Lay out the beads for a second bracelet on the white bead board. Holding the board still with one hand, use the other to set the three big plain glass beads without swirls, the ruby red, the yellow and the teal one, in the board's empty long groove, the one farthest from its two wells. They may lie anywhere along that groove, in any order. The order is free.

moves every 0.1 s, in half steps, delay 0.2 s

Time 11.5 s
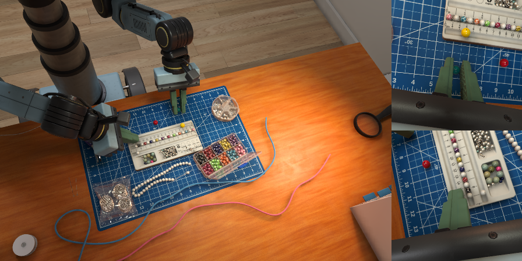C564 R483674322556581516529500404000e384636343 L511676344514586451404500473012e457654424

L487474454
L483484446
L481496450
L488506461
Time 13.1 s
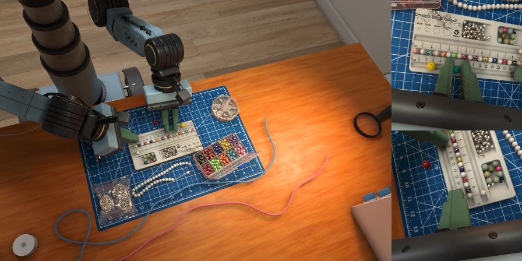C564 R483674322556581516529500404000e384636343 L505673328514586451404500473012e456653412

hold
hold
hold
hold
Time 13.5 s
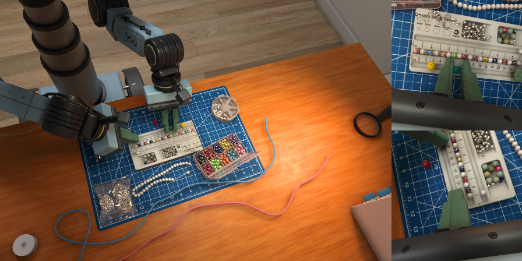C564 R483674322556581516529500404000e384636343 L505673328514586451404500473012e456653412

hold
hold
L500500500500500500512
hold
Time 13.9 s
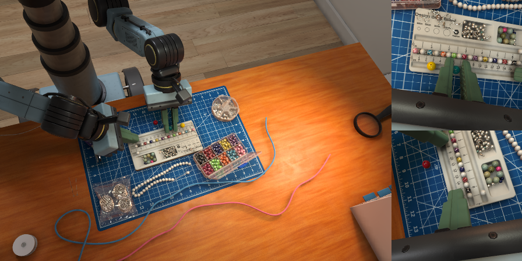C564 R483674322556581516529500404000e384636343 L505673328514586451404500473012e456653412

hold
hold
L497494500
L494482502500498500500e502500499
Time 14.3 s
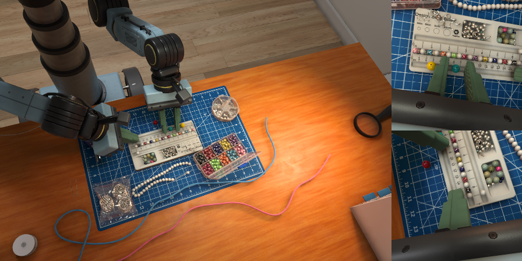C564 R483674322556581516529500404000e384636343 L505673328514586450404500473024e456653413

L479476510500494500500
L456482522500488500500
L449494523500488500500
L462508517500492500500
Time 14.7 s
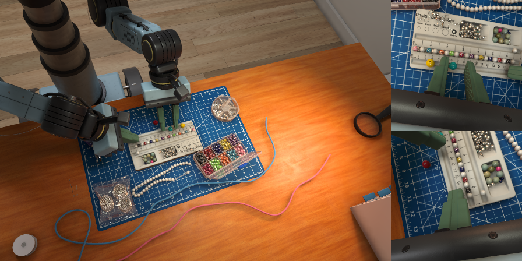C564 R483674322556581516529500404000e384636343 L502670330516586451405500470024e452652414

L481514508
hold
hold
L500502500
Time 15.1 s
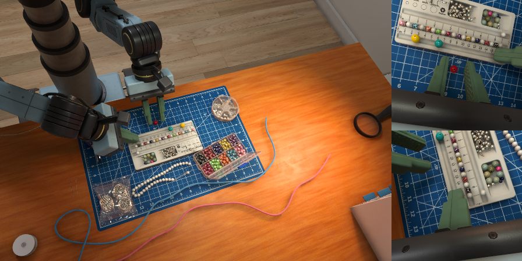C564 R483674322556581516529500404000e384636343 L495671333518585451406500465024e446651418

hold
hold
hold
L502512499
L503522500
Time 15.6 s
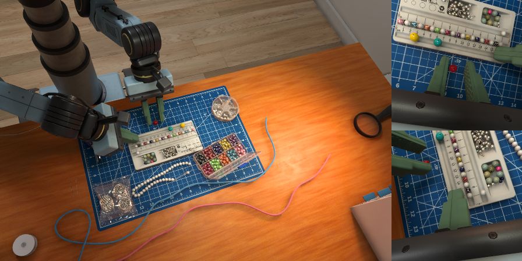C564 R483674322556581516529500404000e384636343 L495671333518586451406500465024e446651418

L501524502e505502512
L500518500e505502509
L499510498e503500503
hold
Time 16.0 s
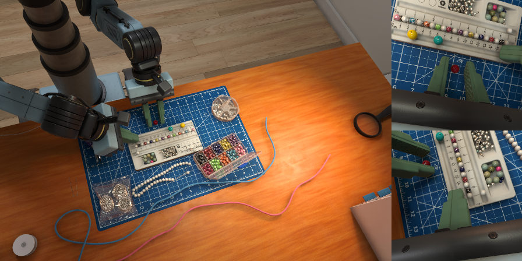C564 R483674322556581516529500404000e384636343 L495675333518586452406500465024e446652419

hold
hold
L500500500500498500486
hold
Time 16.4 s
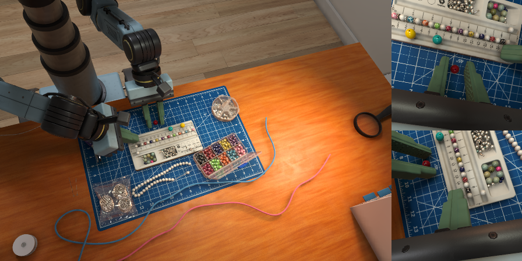C564 R483674322556581516529500404000e384636343 L495676333518586451406500465024e446652420

hold
L500500500500500500496
hold
hold
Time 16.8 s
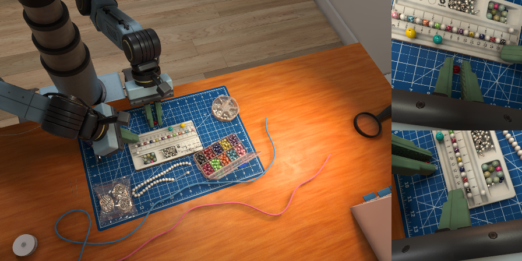C564 R483674322556581516529500404000e384636343 L495676333518586452406500465012e446652420

L502494499500502500500
L503482495500504500500
L507474484500506500500
L511474470500508500500
